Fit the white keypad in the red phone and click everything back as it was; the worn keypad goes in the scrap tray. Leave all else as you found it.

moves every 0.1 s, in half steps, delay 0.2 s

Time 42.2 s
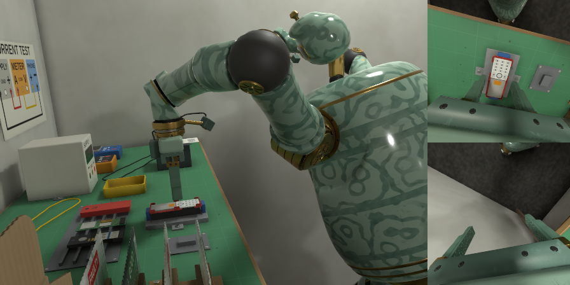C512 R564542653500600501434501425110e626513626 L468566460501600500512500401054e515500405

L400500487e439528516
L405506488
L409514488
L437530491
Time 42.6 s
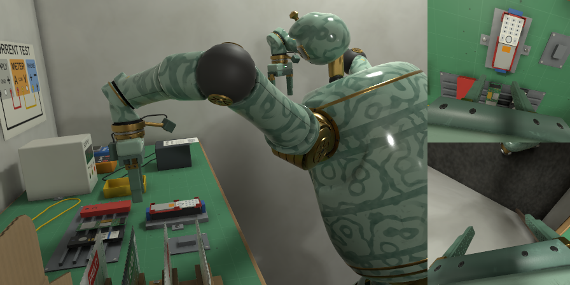C512 R564542653500600501434501425110e626513626 L449567458502600500513500401054e502505410

L467542495
L486534498500500504500
L496522500
hold
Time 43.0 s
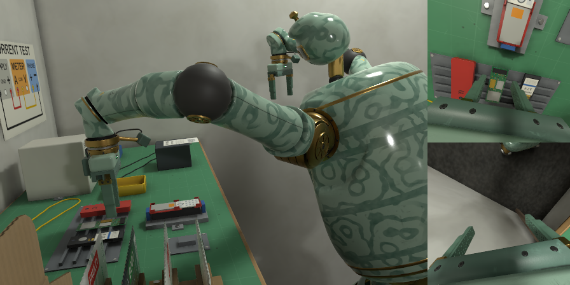C512 R564542653500600501434501425110e626513626 L440574457501600500513500401054e495511411

L502502499
hold
hold
hold
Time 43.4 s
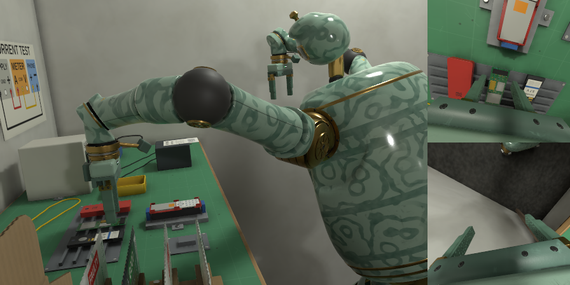C512 R564542653500600501434501425110e626513626 L440576457500600500513500401054e495512411

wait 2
L500508500
L501514502502498499500
L503516501
L502510499
L500504500
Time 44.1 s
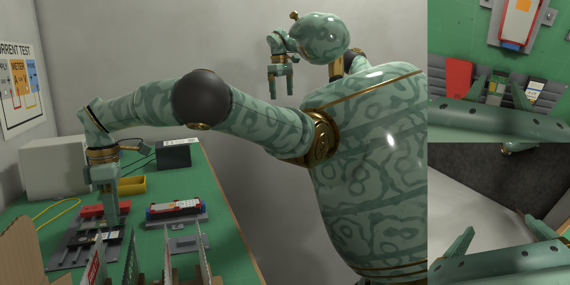C512 R564542653500600501434501425110e625513626 L440578457500600501513501401054e494513410

hold
hold
L501500497500500500481
hold
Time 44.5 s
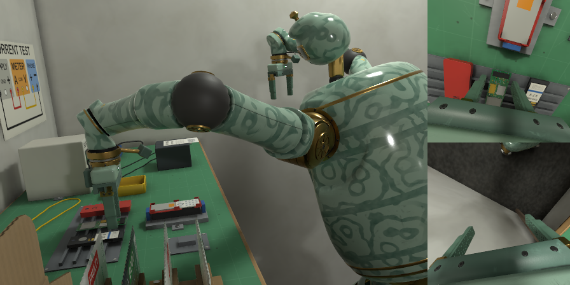C512 R564542653500600501434501425110e625513626 L440579457500600501514501401054e494513411

L500500500
hold
L500500500500500500496
hold
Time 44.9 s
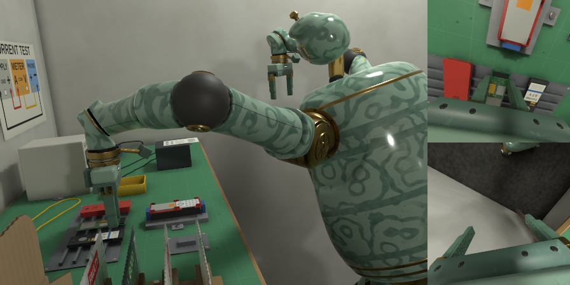C512 R564542653500600501434501425110e625513626 L440579457500600501513500401039e494513411

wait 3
L500486500
L504470500e507488501
L527454501e523474497
L553448505e540462491
L582462507e554462483
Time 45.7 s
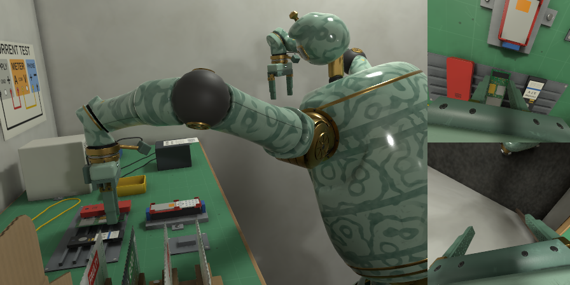C512 R564542653500600501434501425110e626513626 L441575458500600500513500401039e497510410

L603482511e564468476
L612494511501502497500
L610498512
L599502511
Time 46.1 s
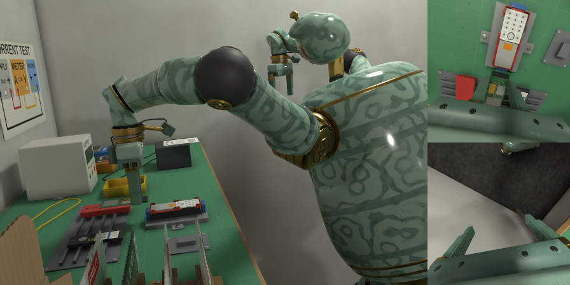C512 R564542653500600501434501425110e626513626 L459568459499600500513500401039e510503406

L582506507
L550514504
L521518502
L504512500500502500500
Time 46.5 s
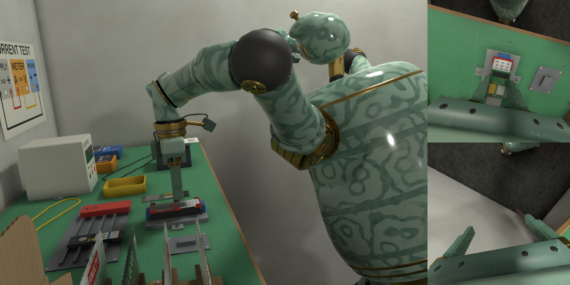C512 R564542653500600501434501425110e625513626 L479569461500600500513500401039e520500403

hold
hold
hold
L500500500
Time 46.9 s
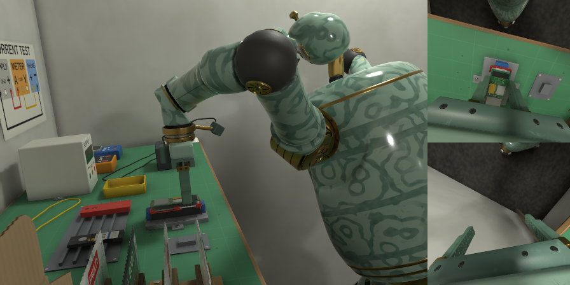C512 R564542653500600501434501425110e626513626 L480571461500600500512500401039e520500403

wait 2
L502504499
L500508500
L500508500
L500506500e496508495
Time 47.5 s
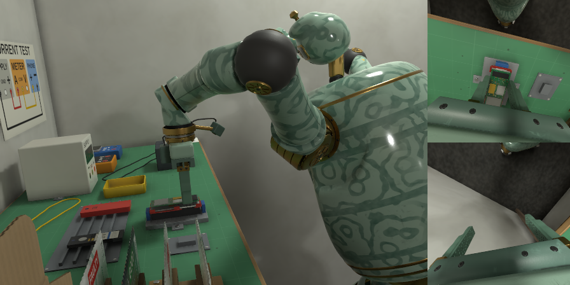C512 R564542653500600501434501425110e626513626 L480572461500600500512500401039e519501403

L502504499e496508495
hold
hold
L500500500
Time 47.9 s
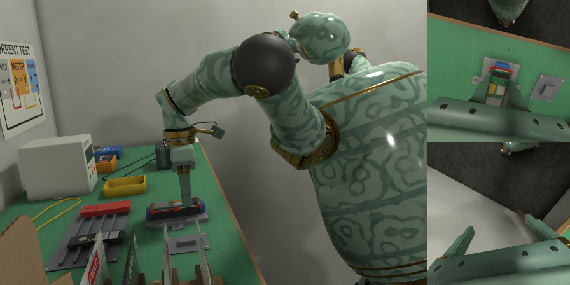C512 R564542653500600501434501425110e626513626 L480573461500600500512500401039e519502402

hold
hold
L502500499500500500515
hold
hold
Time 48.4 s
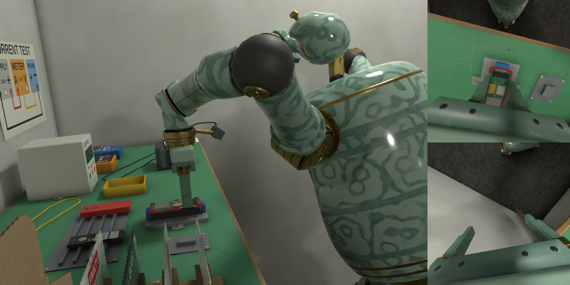C512 R564542653500600501434501425110e626513626 L480573461500600500512500401054e519502402

hold
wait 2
L500486500
L495474498
L473468484
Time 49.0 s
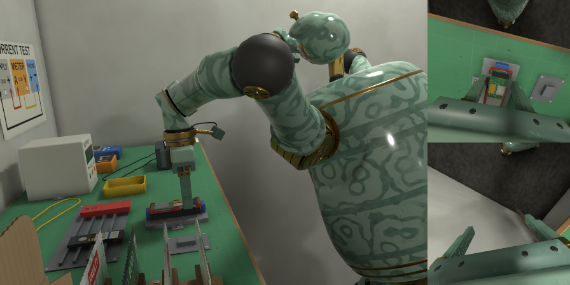C512 R564542653500600501434501425110e626513626 L479571461500600500512500401054e519501403

L446472467
L425484455500498500500e479516498
L412494449500498500500e466526498
L406498446e459526501
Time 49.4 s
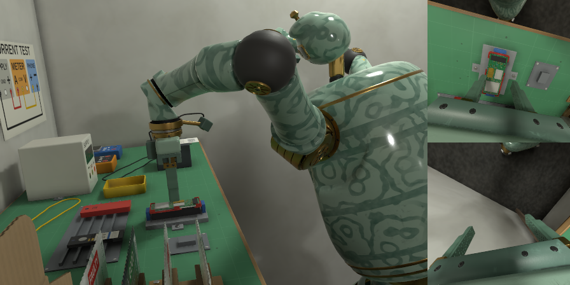C512 R564542653500600501434501425110e626513626 L469567456500600501512501401054e518502403

L405498444e456524504
L407500443498498501500e453526508
L410504446e450530511
L426516456e456534509
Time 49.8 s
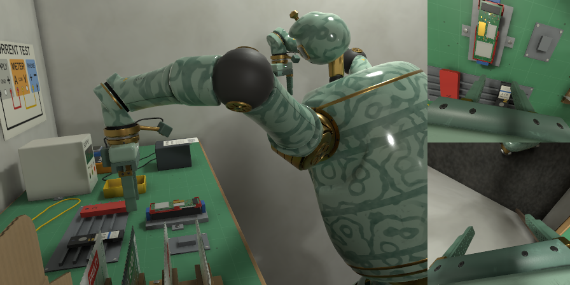C512 R564542653500600501434501425110e626513626 L448566444501600501513501401054e508507404

L443530466e464536503
L469532483e478528499
L489526496
L500516500
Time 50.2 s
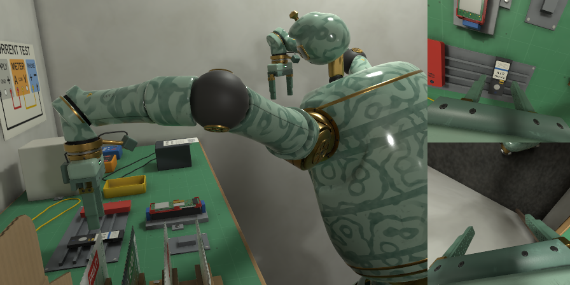C512 R564542653500600501434501425110e626513626 L436572437501600501514501401054e500514405

L502508499
hold
L500500500
hold
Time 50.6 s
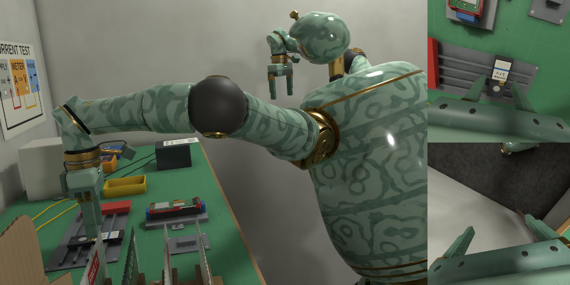C512 R564542653500600501434501425110e626513626 L436574437500600500513500401054e500515404

hold
L501508497
L502516499
L500518500
L500512500
L502504499
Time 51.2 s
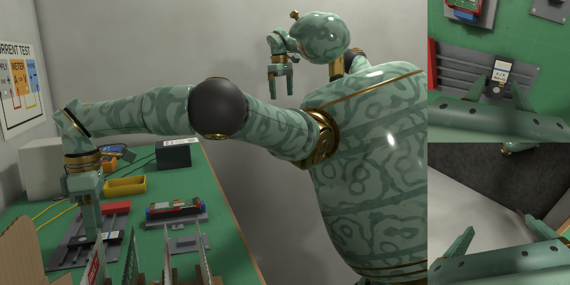C512 R564542653500600501434501425110e626513626 L436577437500600500514500401054e500517404

L502500499
hold
L500500500498500501474
hold
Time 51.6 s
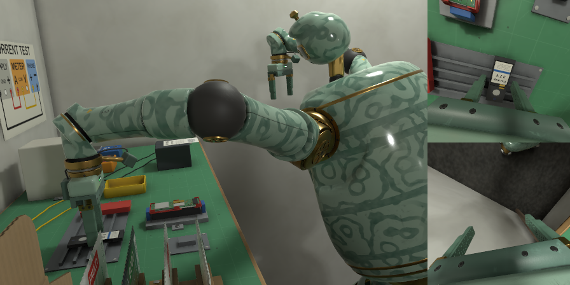C512 R564542653500600501434501425110e626513626 L436578437500600501514500401054e500517404

hold
hold
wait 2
L502488499
L504474500
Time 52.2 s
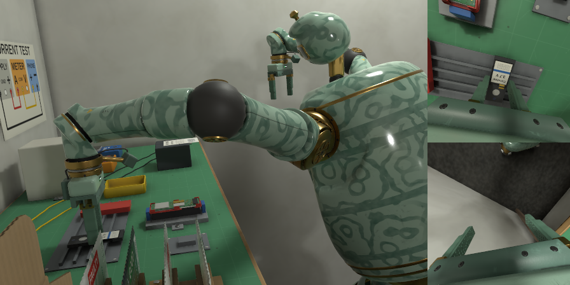C512 R564542653500600501434501425110e626513626 L435578437500600500514500401039e500517404

L515458509
L530450519
L555460535e533468496
L576480547502500499500
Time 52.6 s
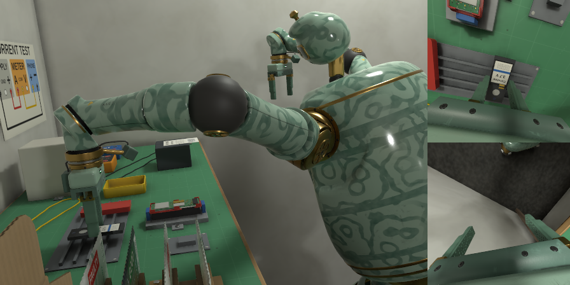C512 R564542653500600501434501425110e626513626 L438572438500600500514500401039e503511405

L584492552
L585496554
L586496556e532476499
L583498553e529482500
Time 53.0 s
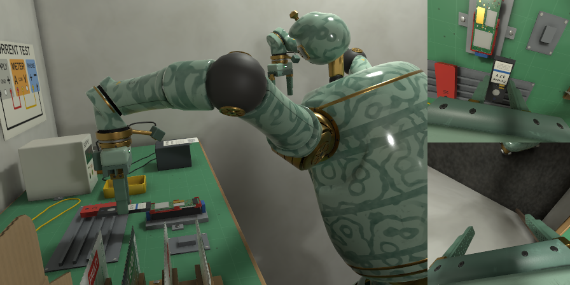C512 R564542653500600501434501425110e626513626 L456567450499600499514499401039e512504404

L570504543e521484502
L552508534e512490501
L530512519
L512516508
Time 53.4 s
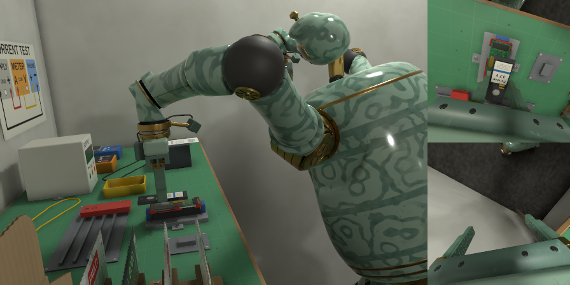C512 R564542653500600501434501425110e626513626 L471568460500600499514499401039e516501404

L503510501
hold
hold
L500500500
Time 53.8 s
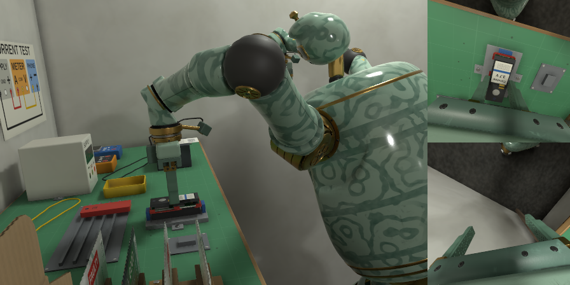C512 R564542653500600501434501425110e625513626 L473570461500600500514500401039e516502404

L500500500
hold
hold
L502502499
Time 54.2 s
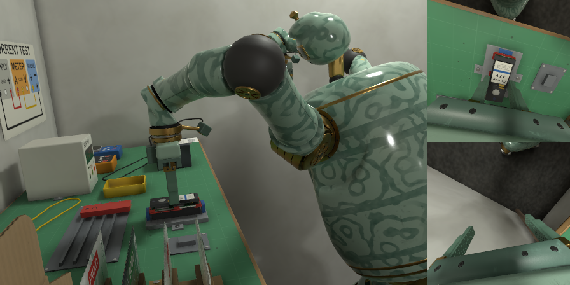C512 R564542653500600501434501425110e626513626 L473570461500600500514500401039e516502404

L500504500
L500504500
hold
L502502499
hold
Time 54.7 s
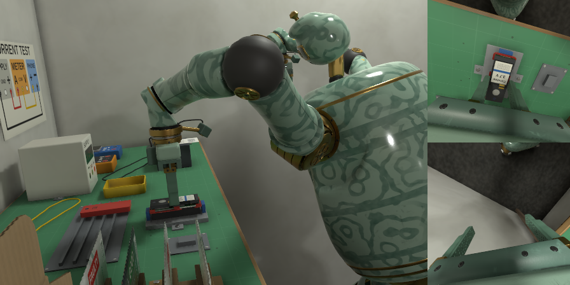C512 R564542653500600501434501425110e626513626 L473571461500600500514500401039e515502404

hold
L499506498
L499514498
L499520498
L500526500
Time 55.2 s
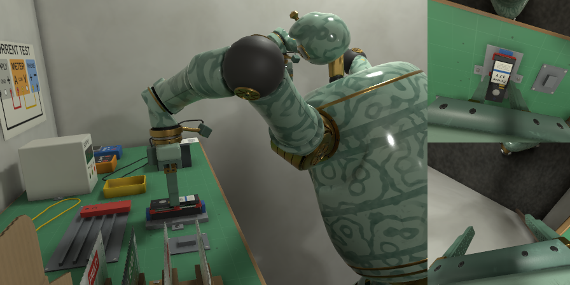C512 R564542653500600501434501425110e626513626 L473571461500600500514500401039e515502404

hold
hold
hold
hold
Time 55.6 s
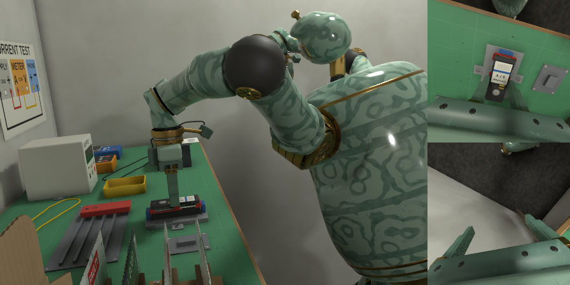C512 R564542653500600501434500425110e625513626 L473572461499600500514500401039e515502404

hold
L501514497
L501506497
L500500500
L500496500
L500494500
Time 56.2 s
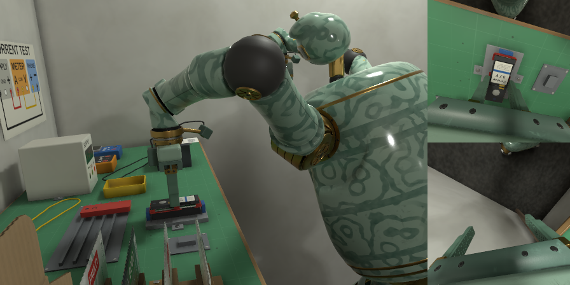C512 R564542653500600501434501425110e625513626 L473572461500600500514500401039e515502404

hold
hold
L499494498500500500515
hold
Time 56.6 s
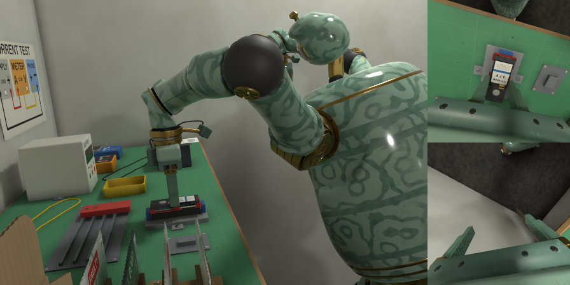C512 R564542653500600501434501425110e626513626 L473572461500600500514500401039e515502404

L502498499
hold
hold
hold
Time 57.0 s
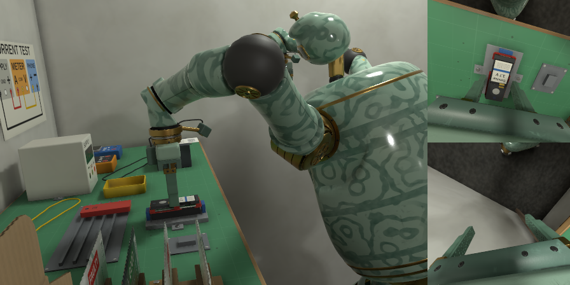C512 R564542653500600501434501425110e626513626 L473571461500600500514500401054e515501404

L498486501
L491474504500500500504
L460478513e467502515
L426488526500500500506
L404496534
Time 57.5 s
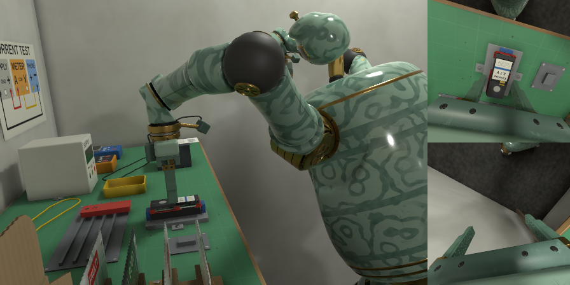C512 R564542653500600501434501425110e626513626 L469567462500600500514500401058e513501406

L396498537
L396498537
L396500537
L406510535
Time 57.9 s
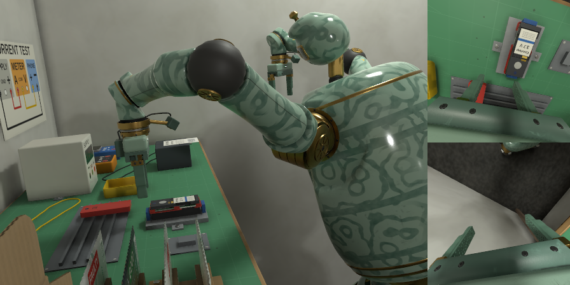C512 R564542653500600501434501425110e626513626 L450567469501600500514499401062e495502418

L423520530502502504503
L453526517
L483524505
L498518501
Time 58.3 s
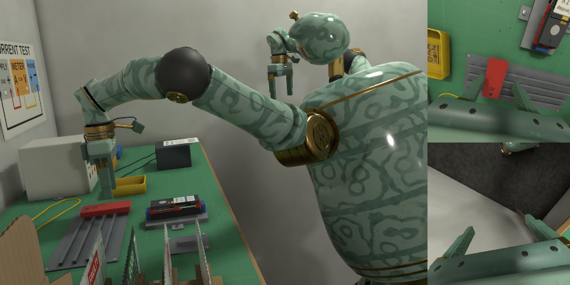C512 R564542653500600501434501425110e626513626 L432570476501600500513500401065e485504429

L500510500
hold
hold
hold
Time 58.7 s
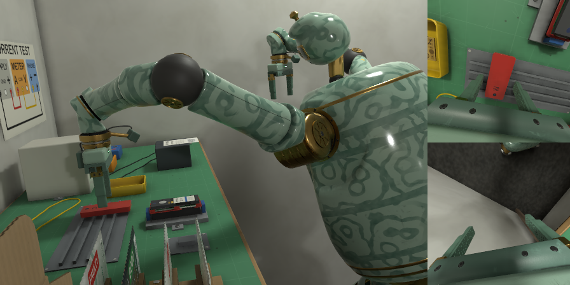C512 R564542653500600501434501425110e626513626 L430573476500600500513500401065e484505429

L502506499
L500514500
L499516498
L501514497
L502510499
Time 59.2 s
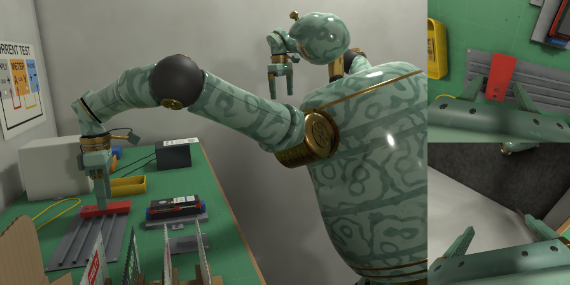C512 R564542653500600501434501425110e626513626 L430575476500600500513500401065e484506429

L500506500
hold
L502500499
L502500499500500500471
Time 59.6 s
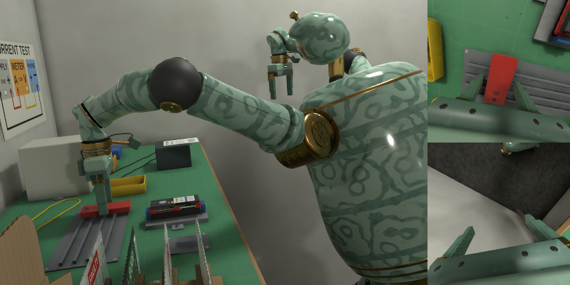C512 R564542653500600501434501425110e626513626 L430577476500600500513500401065e483507429

hold
hold
hold
hold
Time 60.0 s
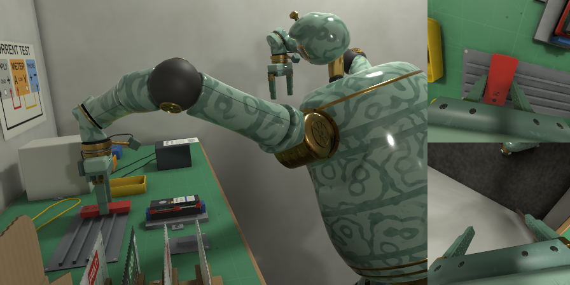C512 R564542653500600501434501425110e626513626 L430578476500600500513500401047e483507429

hold
L502486499
L504472498
L518458492e516488486
L537450486e529484472
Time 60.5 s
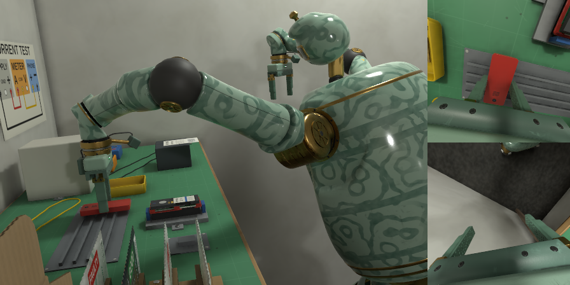C512 R564542653500600501434501425110e625513626 L430575476500600500513500401047e484506429

L564460476e542488453
L587478468
L597490463
L599494462
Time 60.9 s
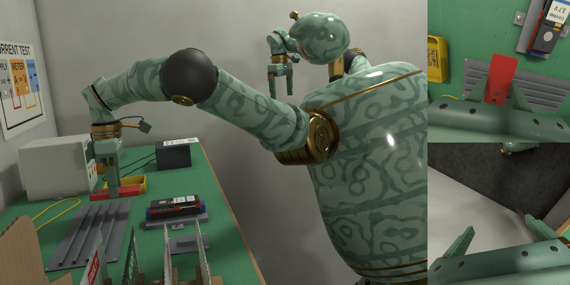C512 R564542653500600501434501425110e625513626 L443567472499600501513501401047e493504419

L599494462
L596494464
L583500470
L565508478e551500473
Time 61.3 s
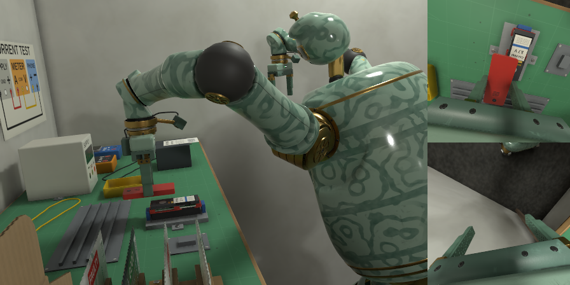C512 R564542653500600501434501425110e625513626 L466566463499600500513501401047e509502407

L537514486
L515516493
L504510498
hold
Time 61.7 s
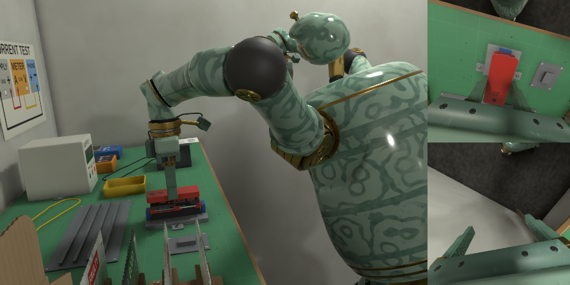C512 R564542653500600501434501425110e625513626 L473568461500600500513500401047e516503403

hold
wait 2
L502504499
L503508501
L503510501
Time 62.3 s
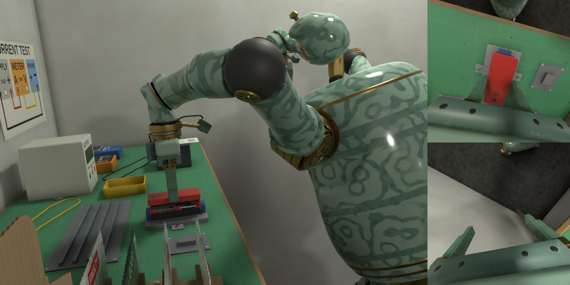C512 R564542653500600501434501425110e625513626 L473569461500600500513500401047e516503403

L500510500
L499506498
L501504497
L502504499
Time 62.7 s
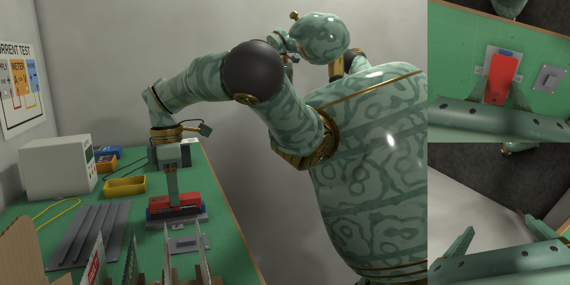C512 R564542653500600501434501425110e626513626 L473571461500600500513500401047e515504403

L500504500
hold
hold
hold
